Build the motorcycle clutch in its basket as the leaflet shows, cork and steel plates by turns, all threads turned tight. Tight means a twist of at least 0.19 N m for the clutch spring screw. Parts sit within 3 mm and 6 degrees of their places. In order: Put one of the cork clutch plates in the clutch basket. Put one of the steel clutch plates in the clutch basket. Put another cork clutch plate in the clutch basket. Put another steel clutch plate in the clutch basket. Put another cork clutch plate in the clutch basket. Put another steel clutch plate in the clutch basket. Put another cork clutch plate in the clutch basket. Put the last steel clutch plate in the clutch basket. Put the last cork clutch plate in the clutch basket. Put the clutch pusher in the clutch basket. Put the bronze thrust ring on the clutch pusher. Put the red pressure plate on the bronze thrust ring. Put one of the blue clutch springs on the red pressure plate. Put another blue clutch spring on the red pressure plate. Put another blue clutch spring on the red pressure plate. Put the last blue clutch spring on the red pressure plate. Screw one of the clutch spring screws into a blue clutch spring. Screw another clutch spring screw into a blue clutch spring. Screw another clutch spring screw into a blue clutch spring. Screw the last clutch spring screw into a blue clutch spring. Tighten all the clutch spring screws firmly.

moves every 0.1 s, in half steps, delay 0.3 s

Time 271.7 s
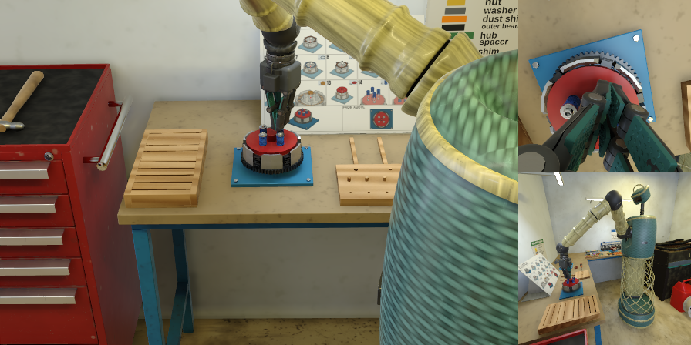C532 R506694621500600500585500448005e484563528

hold
R498500499
R498498499500498500500
R499492497500492500500
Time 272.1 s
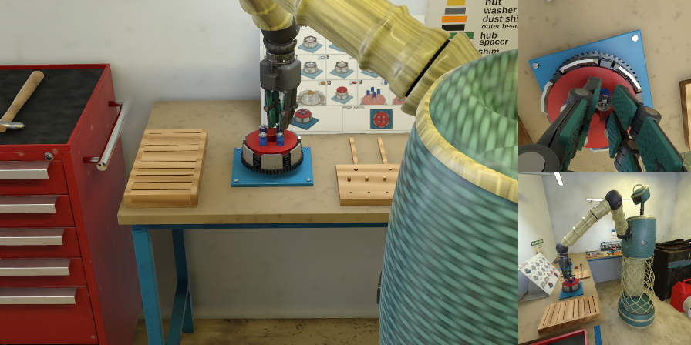C532 R506693621500600500585500447020e484562527

R501488498500484500500
R499490496502474501500
R501494492502468501500e511482499
R502496488500466500500e509484499
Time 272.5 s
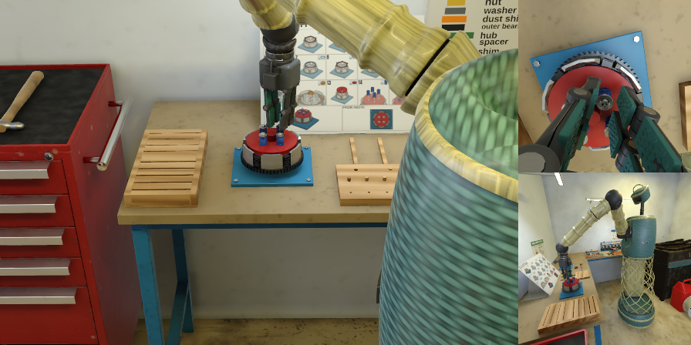C532 R505693621500600500586500449022e484562527

R500498487500466500490
R498500487500466500500
R501500485500466500500
R501498485500464500500
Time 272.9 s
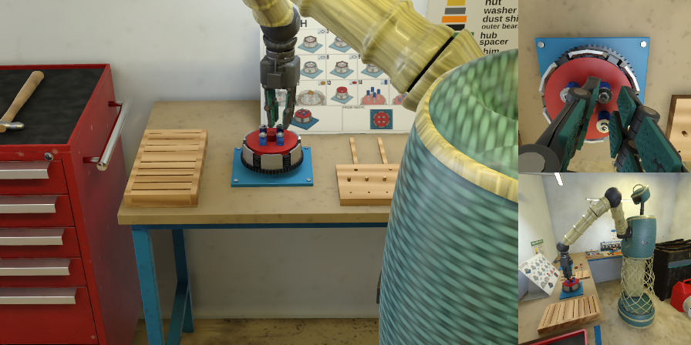C532 R506691619500600500596500473022e486558527

R501498485500464500500e514482503
R500498487500466500500e512486502
R500498487500466500500e516482503
R500500487500464500500e518480504
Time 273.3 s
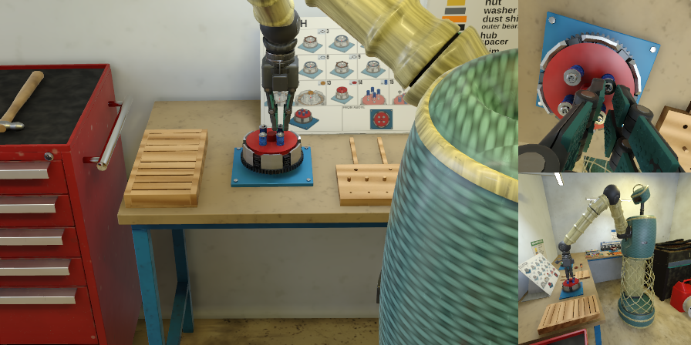C532 R505691616500600500600500500012e490553528

R500500487500464500500e517482506
R500498487500466500500
R499500485500468500500
R500500487500474500500
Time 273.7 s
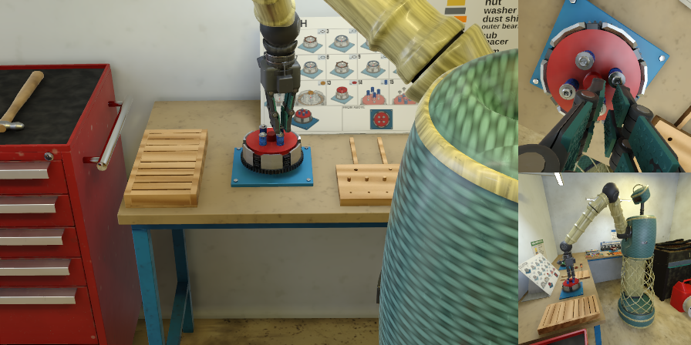C532 R505691614499600500597500524012e493549529

R501500492500480500500
R499510496500488500500
R499518497500494500500
R501514498
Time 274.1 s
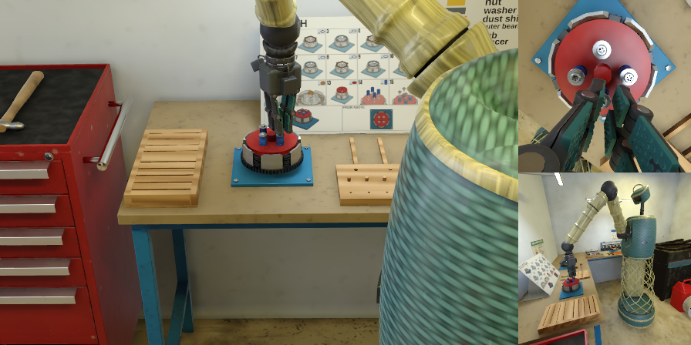C532 R505691611499600500588500548012e497545530

hold
R501504498500500500494
hold
hold
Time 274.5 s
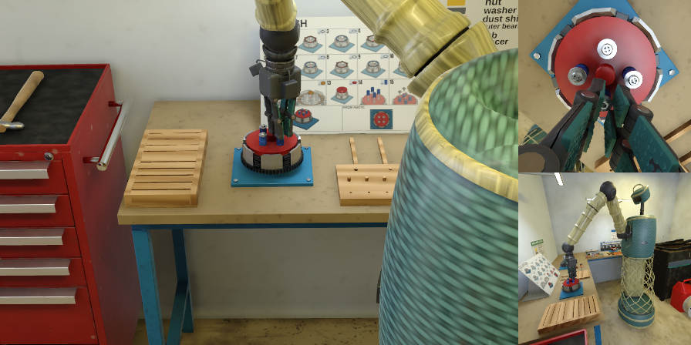C532 R505693611499600500585500552012e499545531

hold
R502512501
R502528501e494518511
R502534501
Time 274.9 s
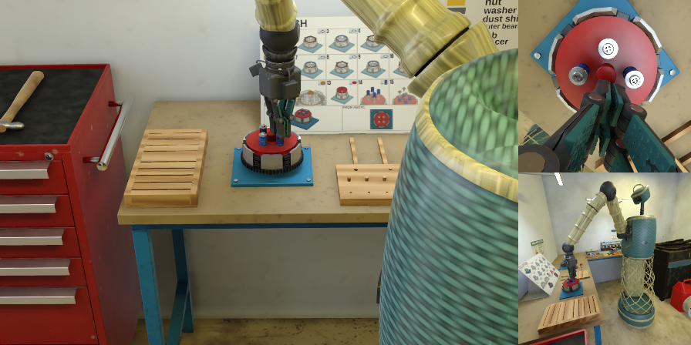C532 R505693611499600500585500552002e499545531

R502536501
R502534501498524499500
R502534501498562499500
R500534500498588499500e445554482
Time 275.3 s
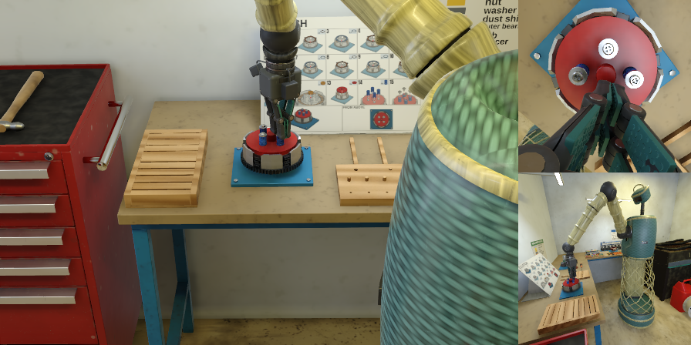C532 R505693611499600501585500552001e498546532

R500534500498598499500e441560476
R500534500499600497500e446560480
R499534502496600499500e449560481
R499534502498578499500
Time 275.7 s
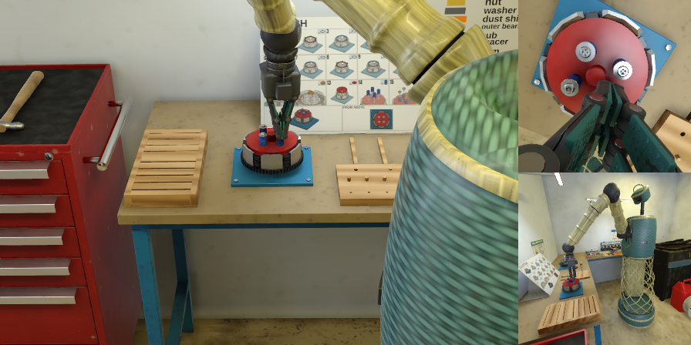C532 R505693611499600501600501508000e492550528

R499534502499540497500
hold
hold
R501516503500502500504
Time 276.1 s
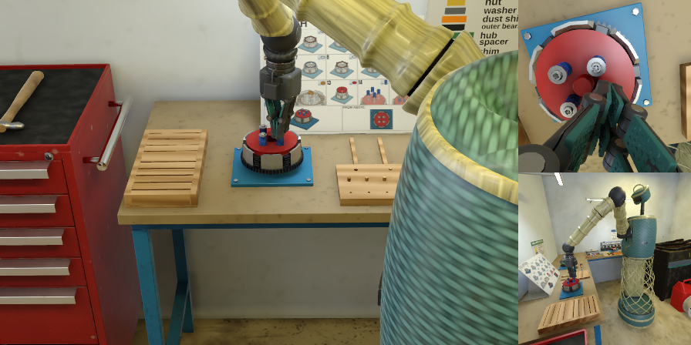C532 R505693611499600501586501450001e483558522

R499502502500502500516
R500498500
R503496499
hold
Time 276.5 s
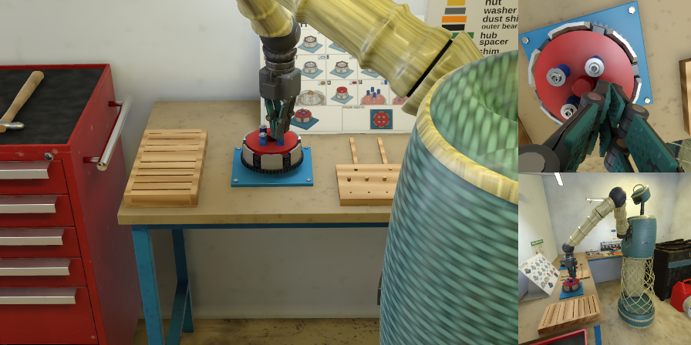C532 R505694611500600500585500448007e482559522

hold
hold
R500498500
R501494498500492500500
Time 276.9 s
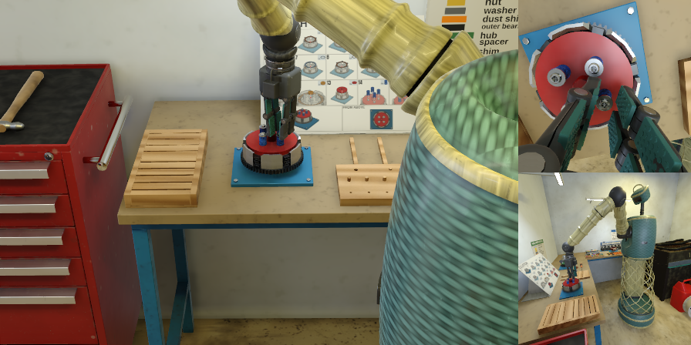C532 R505693611500600500585500447022e483558521

R498490499500482500500
R497490503500474500500e507490504
R494494506500470500500e508492507
R491498509500466500500e511494510
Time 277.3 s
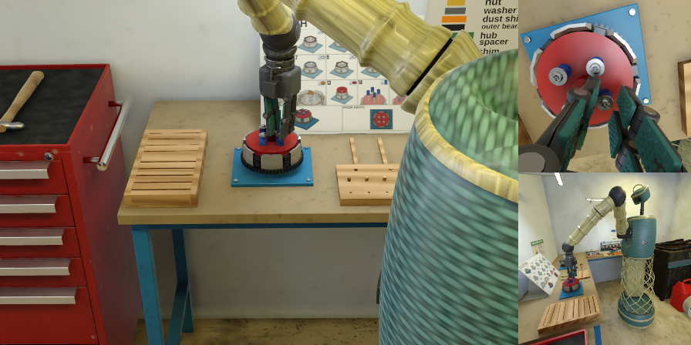C532 R505692611500600500587500451022e483557521

R488498511500464500490e513494513
R488498511500466500500e513492513
R488498511500466500500e511494512
R488500511500464500500e514494515
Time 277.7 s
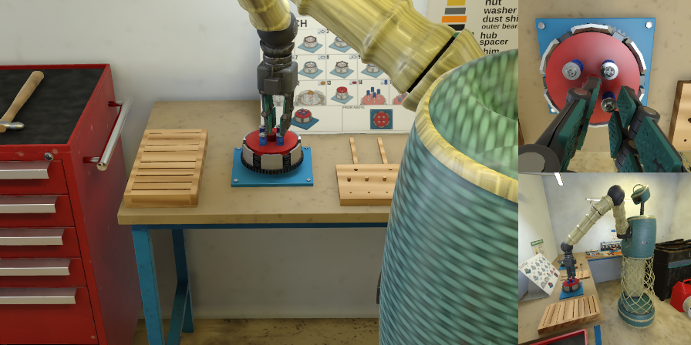C532 R504691613500600500596500474022e485555523

R487500513502464501500e513494513
R490498511502466501500
R488498511500466500500
R488498511500464500500
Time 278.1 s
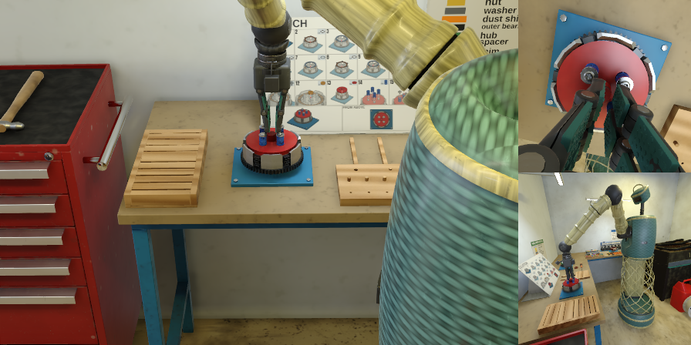C532 R501691616500600500600500500012e488554526

R488500511500464500500
R488500511500466500500
R488498511499468502500e511498512
R491498508500474500500e509498509
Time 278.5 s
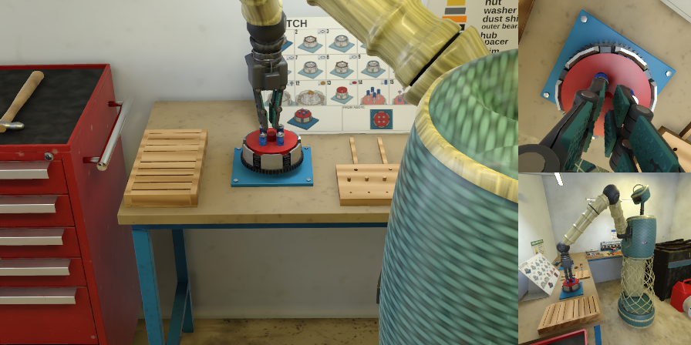C532 R498691618500600500596500527012e491552529

R494500506502480501500e508498509
R497510503502488501500
R498518499500494500500
R498514499
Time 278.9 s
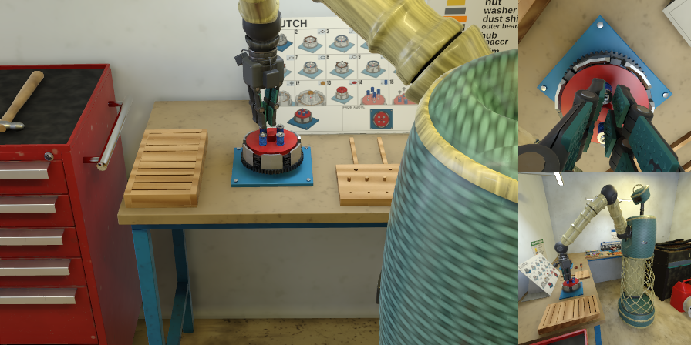C532 R496691621500600500588500548012e494552531

R500504500
R501504498500500500494
hold
hold
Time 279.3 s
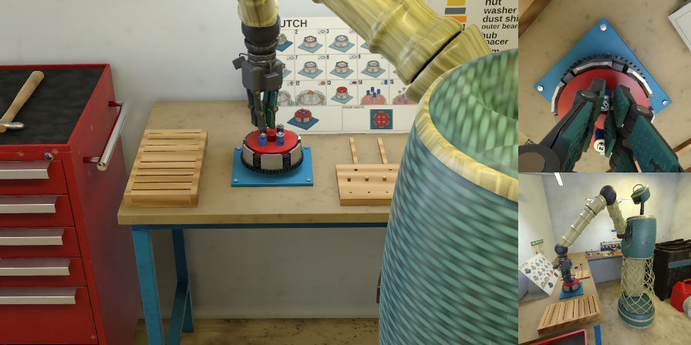C532 R495693621500600500585500552012e494553533

R503504499500502500500
R503506499
R501518498
R501532498
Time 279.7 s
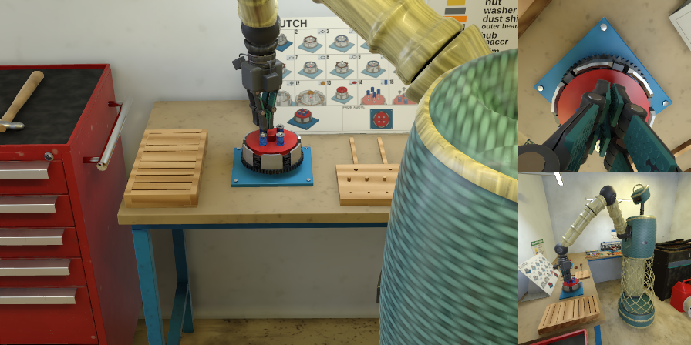C532 R495693621500600500585500552002e494553533

R500534500
R502534501498506499500
R502534501498540499500
R502534501498578499500e457546484
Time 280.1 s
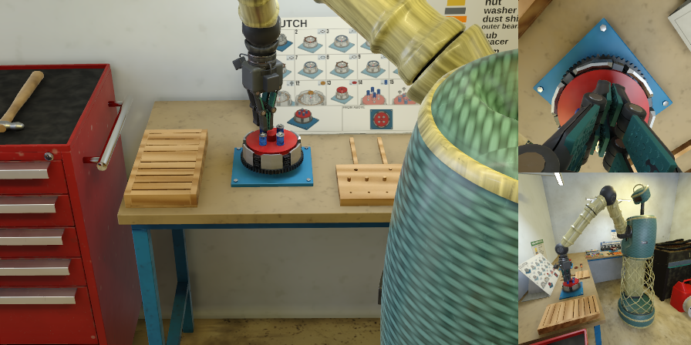C532 R495693621499600501586500552001e494553534

R500534500498596499500e448556479
R498534499498600499500e453556478
R500534500498600499500e456556481
R500534500498594499500e461554485
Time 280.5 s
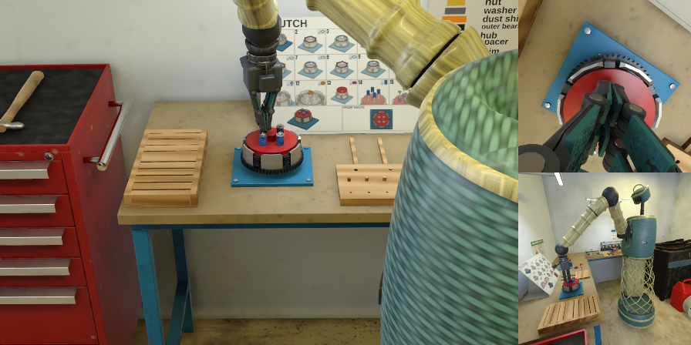C532 R496693621499600501599501517001e490556531

R500534500498560499500
hold
R499534502498506499500
hold
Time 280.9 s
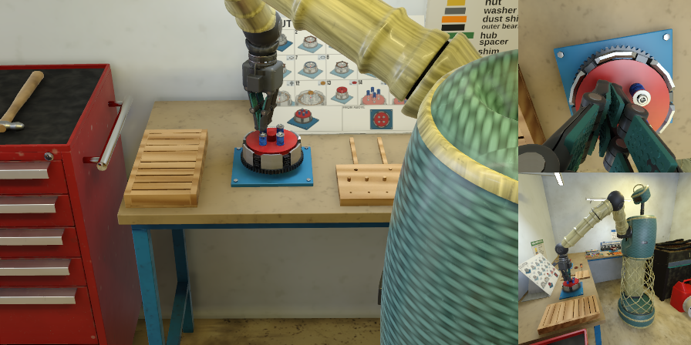C532 R496693621499600501587501451002e482564526

R499530502499502497504
R499516502
R499502502500502500516
R500498500
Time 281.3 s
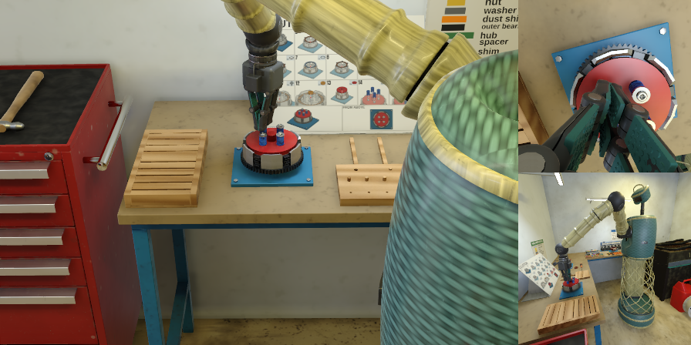C532 R496694621499600501585501448002e481565525

R500496500
hold
hold
R497494501
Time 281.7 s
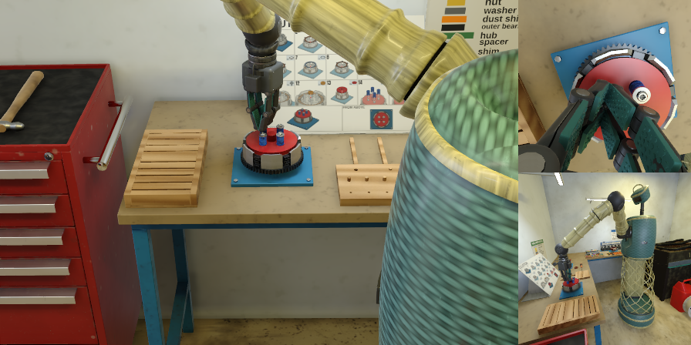C532 R496694621499600500585501448015e481565524

R497490501
R497470501500500500500
R499450497500498500500e502476482
R499438485502488501500e504460470
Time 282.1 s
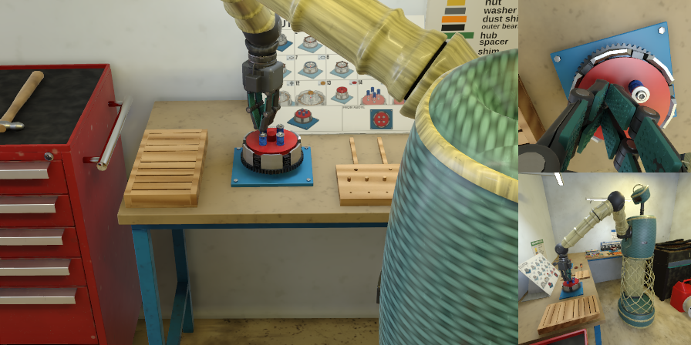C532 R496694621500600500585500447015e481565525

R506450462502476501500e508454469
R510472451502470501500e510454470
R509478453500466500540e513454468
R509480453500466500540e515454469
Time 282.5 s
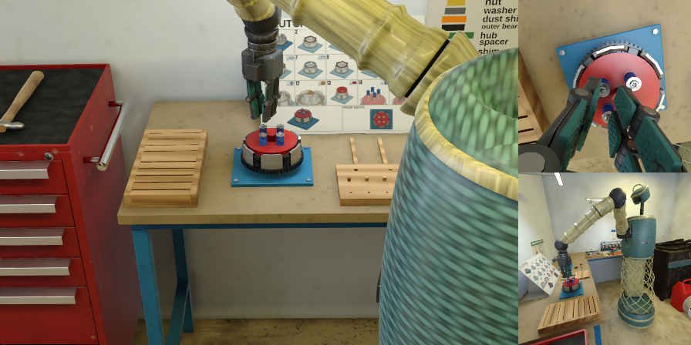C532 R496685619500600500588500453021e481560521

R511476449500466500540e516454470
R510476451500468500540e518456472
R508480456498472499540e516464476
R508486469498478499534e513472481
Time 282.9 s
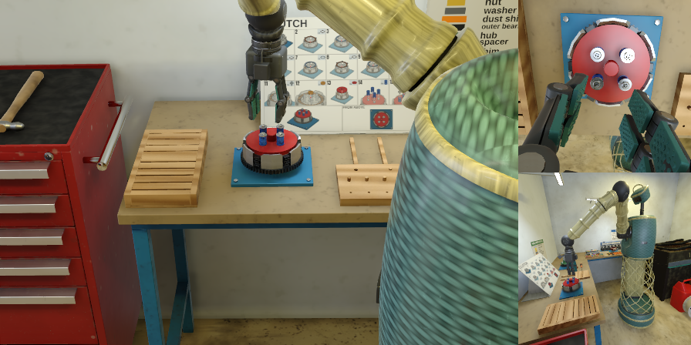C532 R498680608499600501597501477061e484549514

R505490478500484500500
R503494486500492500500
hold
hold
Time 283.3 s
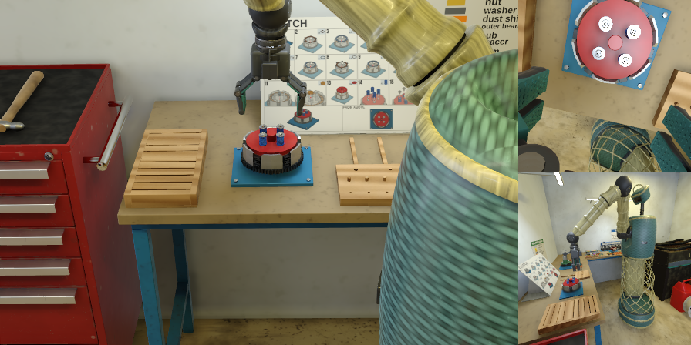C532 R500676600499600500600501497112e488541509

hold
hold
hold
hold
